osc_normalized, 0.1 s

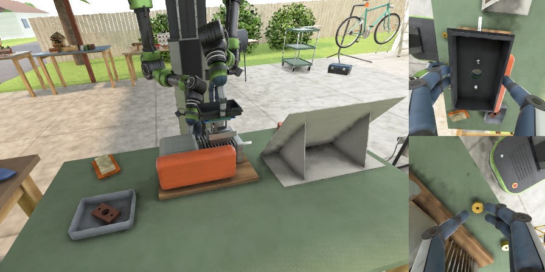R 430 -70 45, 0 0 -100, -88 47 0, 27, tips 0 -22 146, 12 22 146, -12 22 147. L 581 10 249, -1 0 -100, 100 1 -1, 88, tips 0 53 145, 12 -53 147, -12 -53 147. Base. Camera 1223 -143 532, -85 13 -52, 18 98 -6

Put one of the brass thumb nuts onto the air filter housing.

[0.001, 0.001, -0.033, 0.000, 0.000, 0.000, 0.57, 0.000, 0.000, 0.000, 0.000, 0.000, 0.000, 0.000, 0.000, 0.000, 0.000, 0.000, 0.000, 0.000, 0.000, 0.000, -0.17, 0.000, 0.000, 0.000, 0.000, 0.000, 0.000, 0.000, 0.000, 0.000, 0.000, 0.000, 0.000]
